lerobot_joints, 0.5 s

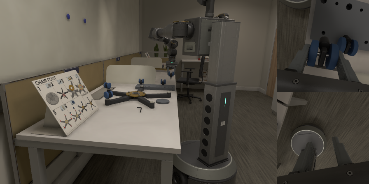R joints 121 40 -117 123 -73 16 -16, 451 -280 333, 1 0 -100, 10 -100 0, 38. L joints 90 1 -111 93 -71 1 146, 459 33 147, -4 4 -100, 59 80 1, 51. Torso joints 794. Base. Camera -1134 1202 429, 87 -44 -24, -45 -89 0
{"right_j1.pos": 120.7, "right_j2.pos": 40.4, "right_j3.pos": -116.5, "right_j4.pos": 122.8, "right_j5.pos": -72.8, "right_j6.pos": 15.9, "right_j7.pos": -16.1, "right_grip.pos": 35, "left_j1.pos": 89.7, "left_j2.pos": 1.3, "left_j3.pos": -111.0, "left_j4.pos": 93.5, "left_j5.pos": -71.3, "left_j6.pos": 1.0, "left_j7.pos": 145.5, "left_grip.pos": 47, "t1.pos": 793.9, "forward.pos": 0.0, "left.pos": 0.0, "turn_left.pos": 0.0}

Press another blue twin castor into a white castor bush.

{"right_j1.pos": 121.0, "right_j2.pos": 40.4, "right_j3.pos": -116.4, "right_j4.pos": 122.8, "right_j5.pos": -72.9, "right_j6.pos": 16.2, "right_j7.pos": -16.1, "right_grip.pos": 35, "left_j1.pos": 90.3, "left_j2.pos": 1.2, "left_j3.pos": -111.3, "left_j4.pos": 93.6, "left_j5.pos": -71.0, "left_j6.pos": 1.7, "left_j7.pos": 145.8, "left_grip.pos": 38, "t1.pos": 791.9, "forward.pos": 0.0, "left.pos": 0.0, "turn_left.pos": 0.1}
